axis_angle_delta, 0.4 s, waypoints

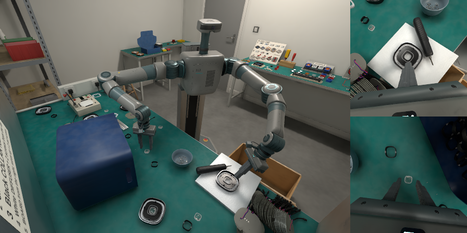R 426 -476 44, 0 0 -100, -39 -92 0, 52. L 760 -30 67, -8 -41 -91, -98 19 0, 0. Base. Camera 1222 -496 825, -80 20 -57, 23 97 2

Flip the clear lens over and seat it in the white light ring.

right position: -0.1 0.2 -2.9; rotation: -0.30 -0.35 -0.89 0.8
left position: 0.0 0.0 0.0
base: 0.0 0.0 0.0
